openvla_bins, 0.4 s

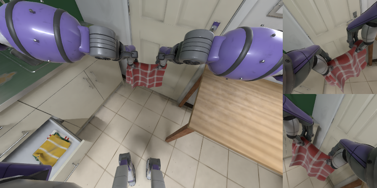R 85 -133 461, -17 41 89, -8 -91 41, 0, tips 18 43 122, 21 58 126, 4 57 124, -12 55 120. L -36 -139 464, 17 44 88, -19 89 -41, 0, tips 17 -43 122, 23 -58 125, 5 -57 124, -13 -55 120. Base. Head 3 57. Camera 1355, 0 -54 -84

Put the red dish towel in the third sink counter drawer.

128 128 128 128 128 128 0 128 128 128 128 128 128 128 128 128 128 128 128 128 128 128 128 128 128 0 128 128 128 128 128 128 128 128 128 128 128 128 100 138 173 128 128
